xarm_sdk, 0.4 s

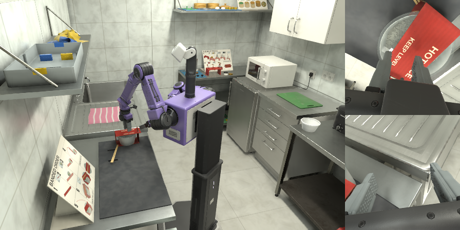R 439 6 83, 84 3 -55, 3 -100 0, 86. L 432 186 134, -1 -5 -100, 98 -18 0, 36. Base. Camera -748 1169 986, 56 -70 -44, -78 -63 1
right.set_servo_cartesian([439.1, 6.0, 83.3, -179.5, -56.8, 1.6])
right.set_gripper_position(779)
left.set_servo_cartesian([431.5, 186.1, 134.2, -179.9, 2.8, 79.8])
left.set_gripper_position(323)
base.move(0.0, 0.0, 0.0)

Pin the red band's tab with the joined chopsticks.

right.set_servo_cartesian([501.7, -65.3, 107.2, -180.2, -47.7, -16.5])
right.set_gripper_position(850)
left.set_servo_cartesian([416.5, 296.7, 107.8, -180.0, 6.4, 110.9])
